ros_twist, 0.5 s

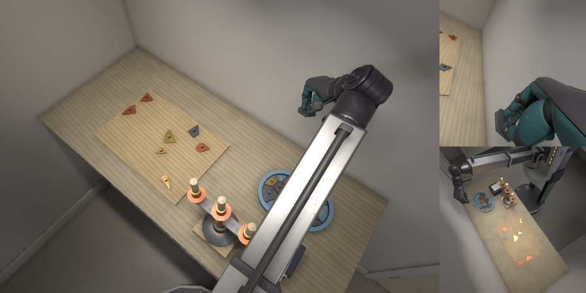R 810 266 375, 0 0 -100, 47 88 0, 6, tips 15 35 122, 24 54 121, 6 58 122, -8 30 72, -17 31 65. Base. Camera 303 96 971, 33 36 -87, 74 -67 1

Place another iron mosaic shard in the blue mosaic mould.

twist: {linear: {x: 0.027, y: -0.179, z: -0.118}, angular: {x: 0.00, y: -0.01, z: 0.31}}
gripper: {position: 0.000}
thumb: {thumb_x: 0.000, thumb_y: 0.000, thumb_z: 0.000}
index: {index_x: 0.000, index_y: 0.000, index_z: 0.000}
middle: {middle_x: 0.000, middle_y: 0.000, middle_z: 0.000}
ring: {ring_x: 0.000, ring_y: 0.000, ring_z: 0.000}
little: {little_x: 0.000, little_y: 0.000, little_z: 0.000}
cmd_vel: {linear: {x: 0.000, y: 0.000}, angular: {z: 0.000}}
